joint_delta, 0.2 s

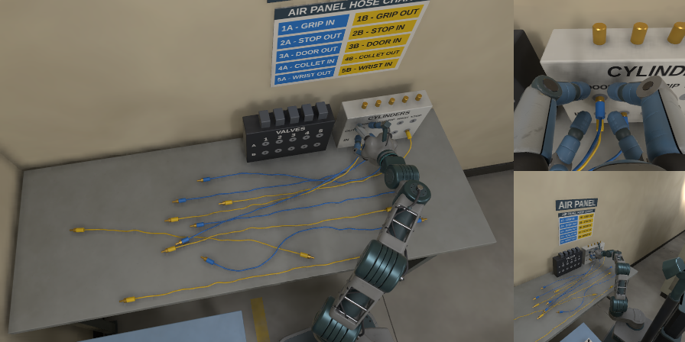R joints -28 80 20 86 -37 17 124, 710 -245 141, 86 -15 -48, -46 -63 -62, 38, tips 0 -29 158, 27 0 158, 0 29 158, -28 0 158. Torso joints 382. Base. Camera 176 332 1226, 43 -16 -89, -33 -94 1

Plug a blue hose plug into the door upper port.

R517493451482493593542499t500499500i500500500m500499500r500500500 B500500500
